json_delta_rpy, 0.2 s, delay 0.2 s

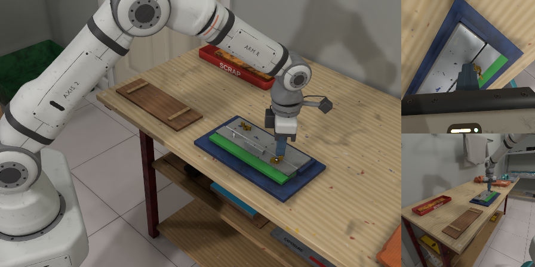R 658 -46 819, 0 -1 -100, -44 -90 0, 0. Base. Camera 139 -825 1586, 29 73 -62, 93 -37 1

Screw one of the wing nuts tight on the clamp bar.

{"arm": {"position": {"x": -10.5, "y": -3.6, "z": 2.3}, "grip": 0.25}}
